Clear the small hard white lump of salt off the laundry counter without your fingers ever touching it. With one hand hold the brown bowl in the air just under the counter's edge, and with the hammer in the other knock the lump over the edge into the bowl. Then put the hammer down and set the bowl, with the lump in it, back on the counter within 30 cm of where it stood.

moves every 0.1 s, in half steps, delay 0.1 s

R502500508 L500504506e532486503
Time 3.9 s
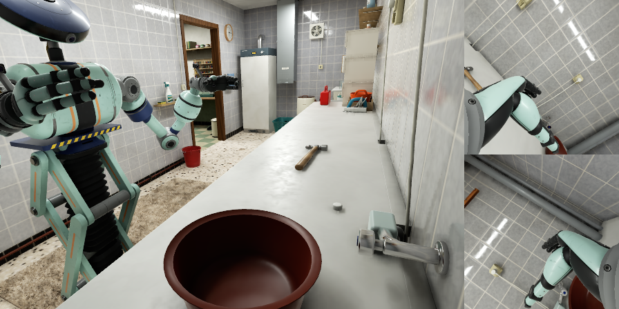C518 R441501362593485532531489405096t515488623i521606624m504606625r487607622e336568356 L488510514504502400400503496096t515512623i521394624m504394625r487393622e414580576

R510504510
Li501500500r500511501
Li502500500m501500500r500542494
Li502500500m502500500r502563467
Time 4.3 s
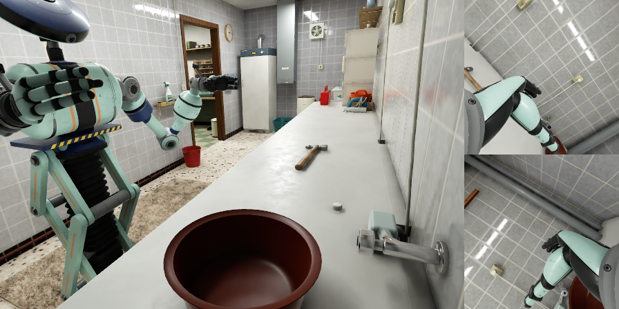C518 R442502362594486532531490406096t515488623i521606624m504606625r487607622e336568356 L489510513505502400400502496096t515512623i522394624m504394625r487401622e414581576

Lr503550448
Lr503523456
Lr501504479
Lr500500492
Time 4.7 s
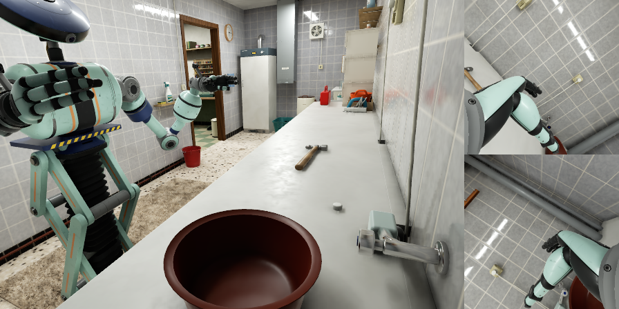C518 R441502362593486532531490406096t515488623i521606624m504606625r487607622e336568356 L488510514505502400400502495096t515512623i523394624m506394625r490460572e414581576

Li501502501
L510510506504502500500t500496501i501507501m500504500
L522518507510502498500t500493501i500510501m500507500
L538528507518504495500t500491501i500511500m500510500
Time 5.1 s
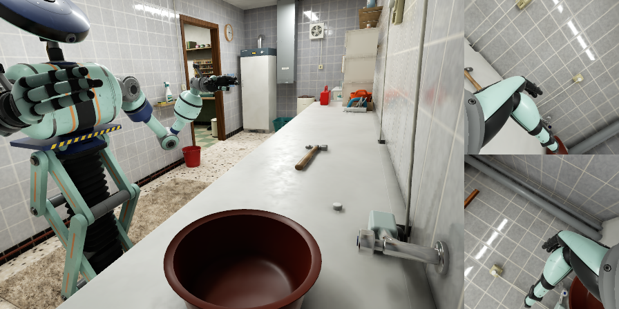C518 R441502362593486532531490406096t515488623i521606624m504606625r487607622e336568356 L489511514504504400400502496096t515510624i524400626m506396625r490460567e414580576

L550538508526506493500t500490500i500510500m500511500
L560544506530506491500t500490500i500510500m500511500
L566548506534506489500t500489500i500505500m500511500
L570550506536506489500t500494500i500504500m500505500
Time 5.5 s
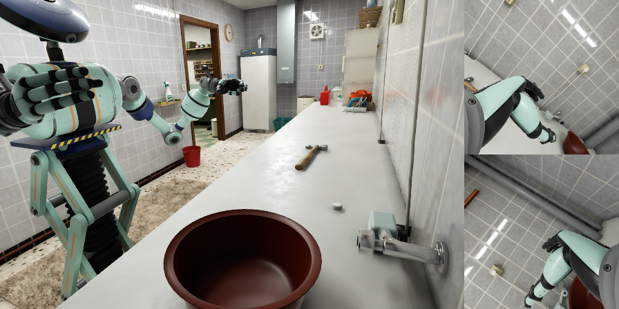C518 R442502362593486532531490406096t515488623i521606624m504606625r487607622e336568356 L500519514501522402400509501071t515497624i524413626m506410625r490460566e419576579

L570552506536506489500t500498500i500501500m501500500
L568552506534506489500t500488500i500507500m500505500r500499498
L568550506534506489500t500498500i500501500m500502500r500499500
L568550504536506489500t500491500i500504500m500505500r500500499
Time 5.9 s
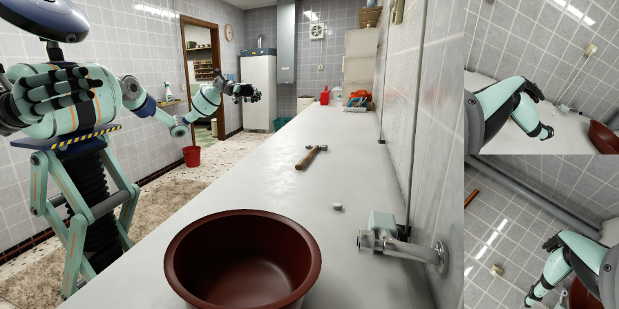C518 R441502362594486532531490406096t515488623i521606624m504606625r487607622e336568356 L514530514499546411402516510056t515488624i524418626m506415625r490460565e427567583

L568552504536506489500t500504500i500497500m500499500r500500501
L566552504536506489500
L566552504536506487500
L566552504536506487500
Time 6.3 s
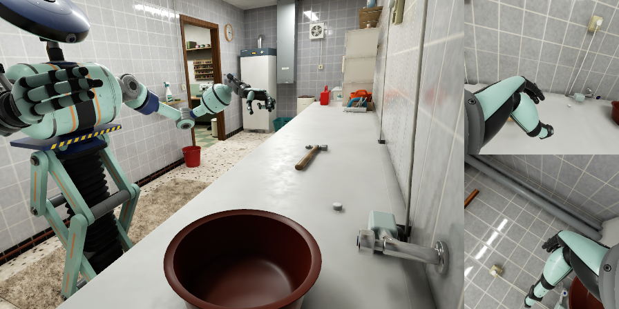C518 R441502362594486532531490406096t515488623i521606624m504606625r487607622e336568356 L528540515499568427404520520059t515490624i524416626m506416625r490459566e436558585

L566552504534506489500
L566552502534506489500
L564552500534506487500
L564552500534506487500
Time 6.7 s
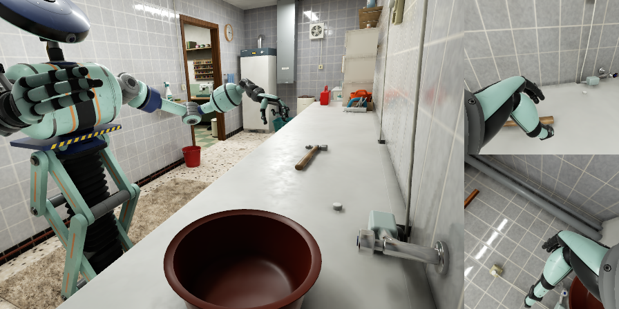C518 R441502362594486532531490406096t515488623i521606624m504606625r487607622e336568356 L542551515502584446407521530060t515491624i524416626m506415625r490459566e446551581

L566554500536506487500
L568558498536506487500
L570564496534508487500
L570570496532508489500
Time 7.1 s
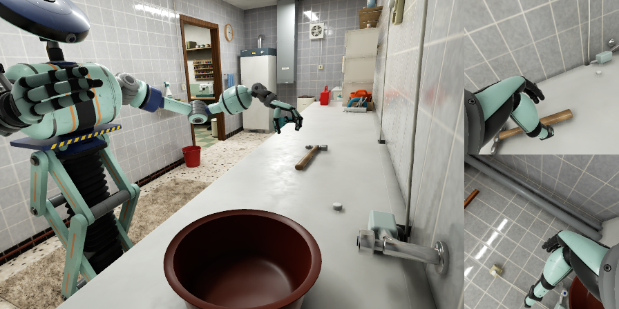C518 R441502362594486532531490406096t515488623i521606624m504606625r487607622e336568356 L556563516508595469411520540060t515491624i524416626m506415625r490459566e455549572

L566572496530506489500
L556568496524504491500
L544556497518504493500
L528536497510502494500
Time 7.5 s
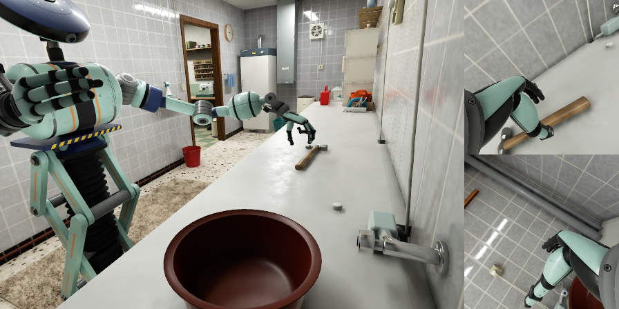C518 R442502362594486532531490406096t515488623i521606624m504606625r487607622e336568356 L569577516513598488414517547060t515491624i524416626m506415625r490459566e463547559

L512518498
L502508502502500500500
hold
hold
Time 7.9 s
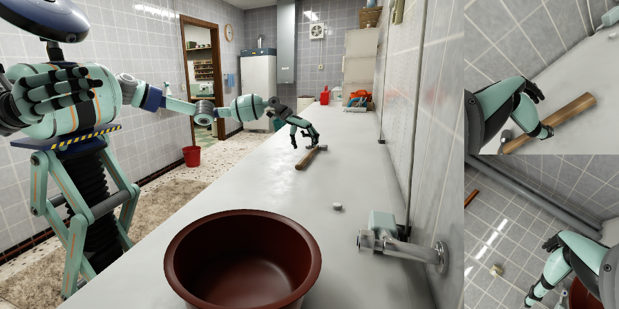C518 R441502362593486532531490406096t515488623i521606624m504606625r487607622e336568356 L572579516515599492414517549060t515491624i524416626m506415625r490459566e465547555

L502514496498500500500
L504526488
L502540488498500500500
L502550492
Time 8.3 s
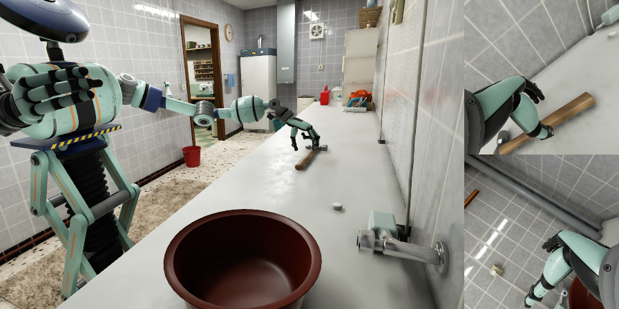C518 R441502362593486532531490406096t515488623i521606624m504606625r487607622e336568356 L572582514515599492414517548060t515491624i524416626m506415625r490459566e466547554

L502550498
L502542500
L500528504
L500516504
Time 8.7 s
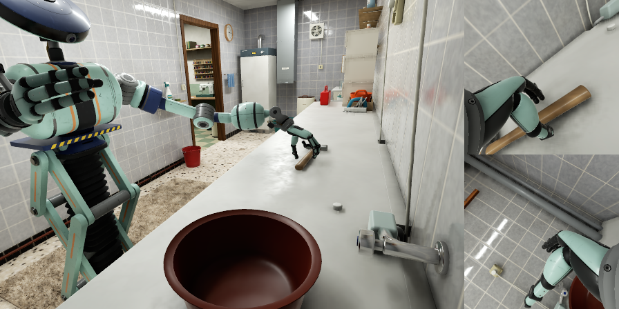C518 R441502362593486532531490406096t515488623i521606624m504606625r487607622e336568356 L573591513515598491414517548060t515491624i524416626m506415625r490459566e465550551

hold
hold
hold
hold
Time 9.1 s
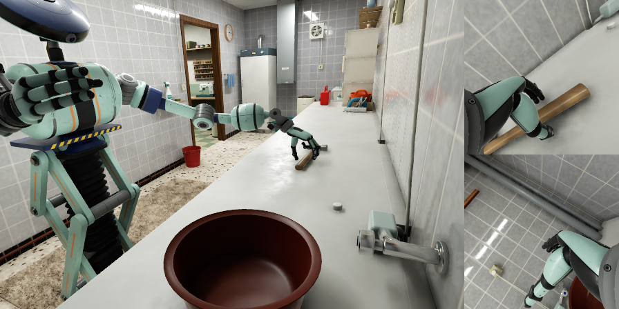C518 R441502362593486532531490406096t515488623i521606624m504606625r487607622e336568356 L572592513515598491414517548060t515491624i524416626m506415625r490459566e465550551

L500506504
L500508506
hold
hold
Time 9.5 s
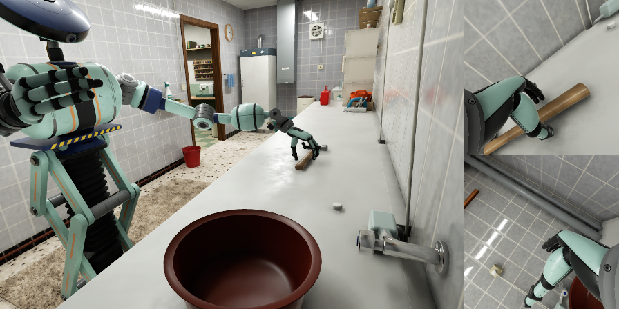C518 R441502362593486532531490406096t515488623i521606624m504606625r487607622e336568356 L572592514515598491414517548060t515491624i524416626m506415625r490459566e465551551

L502506504
hold
Lt500499500i500501500m500501500
L500508502t500498500i500501500
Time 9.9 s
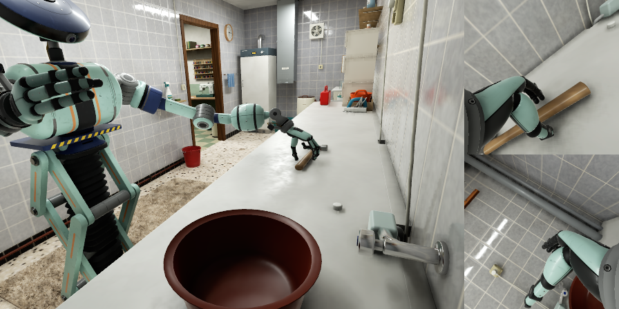C518 R441502362593486532531490406096t515488623i521606624m504606625r487607622e336568356 L573592514515598492414517548060t515491624i524416626m506415625r490459566e465550550

L500510502t500489499i500505499m500505499r500500499
L500514504t500498500i500502500m500502500r500501500
L500514504t500493500i500504500m500504500r500500499
R502500506 L502500504500500500500t500504500i500500501m500500501r500500501
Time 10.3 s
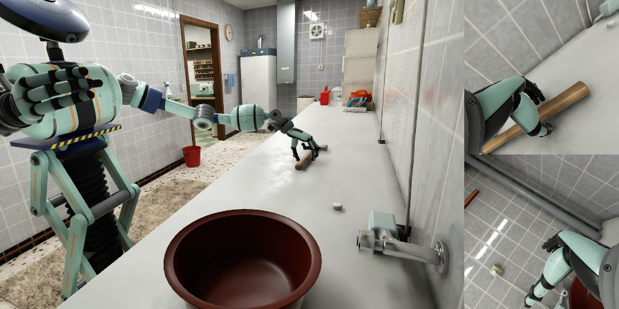C518 R441502362593486532531490406096t515488623i521606624m504606625r487607622e336568356 L573593514515598491414518548050t516484624i524419625m506419625r490460566e465551550

Lt499505500
R506500508 L502502504i500499500m500499500
Lt500502500
Lr500500499
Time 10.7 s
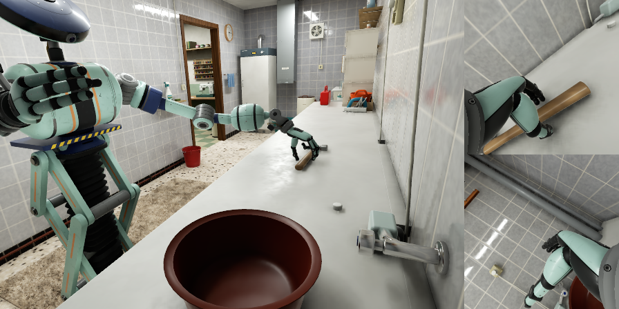C518 R441501361593486532531490406096t515488623i521606624m504606625r487607622e335568356 L573593514515598492414517548054t515488624i524419626m506419625r490460567e465551550

hold
Lt500499500
L500506502t500495500i500504500m500504500
Lt500494500i500505500m500505500
L502508502i500505500m500505500
L502508504t500496500i500505500m500505500
